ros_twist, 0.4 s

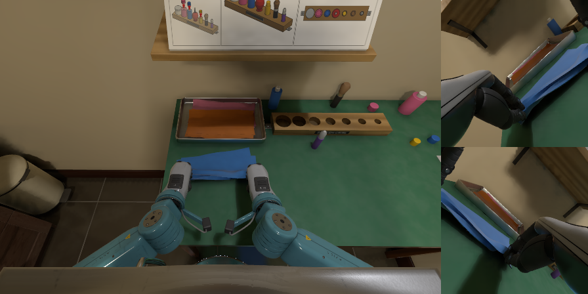R 384 -89 797, 40 0 -92, 92 -1 40, 0, tips 15 42 123, 22 46 124, 8 51 125. L 390 97 798, 40 -1 -91, -91 1 -40, 0, tips 15 -35 124, 21 -48 125, 8 -48 124. Base. Head 0 57. Camera 134 0 1360, 54 0 -84, 0 -100 0

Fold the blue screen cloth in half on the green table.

right_twist: {linear: {x: -0.056, y: 0.001, z: -0.016}, angular: {x: 0.00, y: 0.05, z: 0.00}}
right_gripper: {position: 0.000}
right_thumb: {thumb_x: 0.000, thumb_y: 0.000, thumb_z: 0.000}
right_index: {index_x: 0.000, index_y: 0.000, index_z: 0.000}
right_middle: {middle_x: 0.000, middle_y: 0.000, middle_z: 0.000}
left_twist: {linear: {x: -0.056, y: 0.001, z: -0.019}, angular: {x: -0.01, y: 0.05, z: 0.00}}
left_gripper: {position: 0.000}
left_thumb: {thumb_x: 0.000, thumb_y: 0.000, thumb_z: 0.000}
left_index: {index_x: 0.000, index_y: 0.000, index_z: 0.000}
left_middle: {middle_x: 0.000, middle_y: 0.000, middle_z: 0.000}
cmd_vel: {linear: {x: 0.000, y: 0.000}, angular: {z: 0.000}}
head: {pan: 0.00, tilt: 0.00}
